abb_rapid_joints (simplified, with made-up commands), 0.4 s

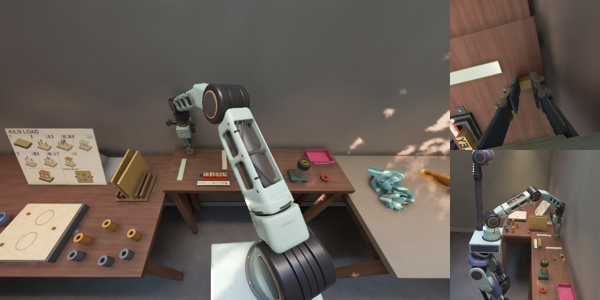R joints -18 57 18 65 -17 60 -51, 593 293 42, 0 0 -100, 100 -3 0, 21. Torso joints 383. Base. Camera 0 131 659, 68 -4 -73, -6 -100 0
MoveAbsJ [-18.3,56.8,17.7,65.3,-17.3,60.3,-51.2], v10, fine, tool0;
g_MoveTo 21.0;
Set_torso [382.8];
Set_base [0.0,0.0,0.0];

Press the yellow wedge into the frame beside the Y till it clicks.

MoveAbsJ [-16.5,49.2,19.0,73.3,-15.5,61.4,-50.8], v150, fine, tool0;
g_MoveTo 0.0;
Set_base [-0.1,0.0,0.0];
